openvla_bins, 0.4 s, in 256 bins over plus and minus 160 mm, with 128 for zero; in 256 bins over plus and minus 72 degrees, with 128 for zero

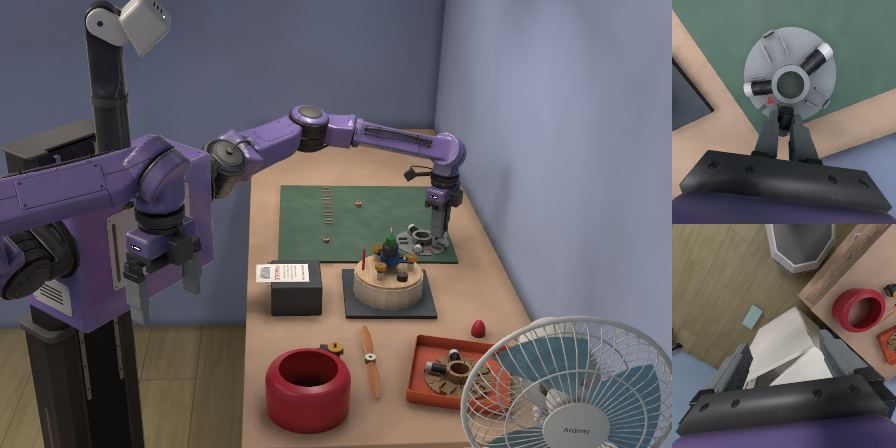R -250 111 1229, -3 89 45, 57 -36 74, 94. L 256 14 2061, -3 89 46, 55 -37 75, 19. Base. Camera 1803, 3 -89 -45

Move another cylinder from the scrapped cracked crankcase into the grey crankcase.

128 128 128 128 128 128 255 128 141 135 128 128 128 41 128 128 128
